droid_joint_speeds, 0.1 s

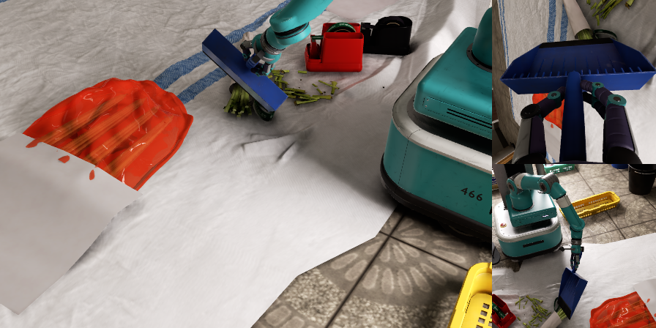R joints -31 65 80 -84 40 -95, 579 176 256, 59 -28 -76, -80 -8 -59, 16, tips 0 -15 121, 10 15 122, -10 15 122. Torso joints 5. Camera -183 1380 1151, 41 -64 -65, -84 -55 1

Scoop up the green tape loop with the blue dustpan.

[-0.11, -0.10, 0.29, -0.34, -0.03, 0.40, 0.99, 0.000, 0.000, 0.000, 0.000, 0.000, 0.000, 0.000, 0.000, 0.000, 0.000]
